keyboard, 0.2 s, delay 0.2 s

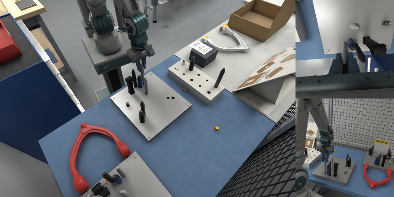R -55 567 591, 0 100 0, -76 0 -65, 18. Camera 711, -4 81 58, 100 4 0

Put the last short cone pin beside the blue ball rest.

> f4 x18
